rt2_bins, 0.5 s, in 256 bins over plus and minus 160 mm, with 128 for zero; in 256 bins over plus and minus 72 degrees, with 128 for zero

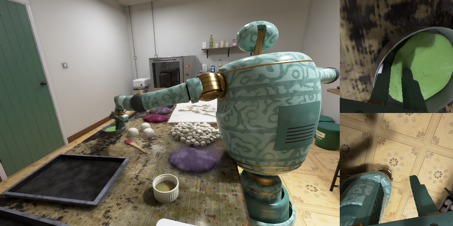R 402 -370 135, 0 0 -100, -1 -100 0, 40. L 519 679 25, 19 23 -96, 67 68 29, 18. Base. Camera -538 555 445, 93 -21 -31, -23 -97 -6

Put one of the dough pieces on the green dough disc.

0 128 128 128 128 128 128 162 109 103 191 128 129 125 209 128 128 128
